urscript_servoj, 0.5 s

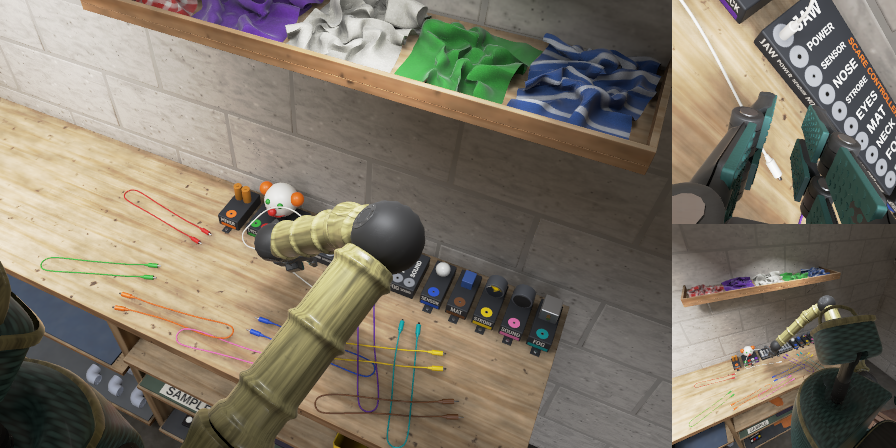R joints 119 24 36 109 62 45 72, 812 -135 977, 53 -9 -84, 36 -88 32, 25. Torso joints 747. Camera -117 -545 2249, 63 22 -75, 33 -95 0
servoj([2.0782, 0.4149, 0.6218, 1.9055, 1.0765, 0.7936, 1.2528])
rq_move(199)
set_torso([0.747])

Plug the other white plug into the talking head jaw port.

servoj([2.1143, 0.4918, 0.5853, 1.8353, 1.6237, 0.6784, 0.2975])
